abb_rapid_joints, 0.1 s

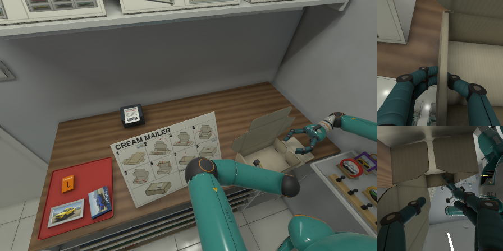R joints 61 78 -67 75 -14 79 -14, 458 -277 957, -9 94 -33, -99 -7 8, 54, tips 0 -37 146, 12 35 147, -12 35 147. L joints 97 22 -92 112 -132 89 35, 414 -48 868, 56 2 -83, 12 -99 6, 4, tips 0 11 143, 12 -10 144, -12 -10 145. Torso joints 469. Base. Camera 175 320 1605, 62 -20 -76, -29 -96 1
T_ROB_R: MoveAbsJ [61.1,77.6,-67.0,74.8,-14.4,78.8,-14.0], vmax, fine, tool0;
T_ROB_R: g_MoveTo 54.3;
T_ROB_R: Set_thumb [0.0,-36.5,145.9];
T_ROB_R: Set_index [11.5,34.9,146.8];
T_ROB_R: Set_middle [-11.5,34.9,146.7];
T_ROB_L: MoveAbsJ [97.1,21.7,-92.1,112.4,-131.8,89.5,35.0], vmax, fine, tool0;
T_ROB_L: g_MoveTo 3.8;
T_ROB_L: Set_thumb [0.0,10.9,142.7];
T_ROB_L: Set_index [11.5,-9.7,144.3];
T_ROB_L: Set_middle [-11.5,-10.4,144.7];
Set_torso [468.8];
Set_base [0.0,0.0,0.0];

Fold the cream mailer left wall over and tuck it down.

T_ROB_R: MoveAbsJ [60.4,88.9,-67.1,90.6,-20.7,65.1,-12.4], vmax, fine, tool0;
T_ROB_R: g_MoveTo 59.4;
T_ROB_R: Set_thumb [0.0,-38.8,145.3];
T_ROB_R: Set_index [11.5,37.4,146.8];
T_ROB_R: Set_middle [-11.5,38.1,146.7];
T_ROB_L: MoveAbsJ [96.6,24.6,-92.9,115.3,-133.0,88.6,34.5], vmax, fine, tool0;
T_ROB_L: g_MoveTo 0.0;
T_ROB_L: Set_thumb [0.0,-6.8,133.6];
T_ROB_L: Set_index [11.5,3.3,138.7];
T_ROB_L: Set_middle [-11.5,4.2,138.1];
Set_base [-0.1,0.0,0.0];
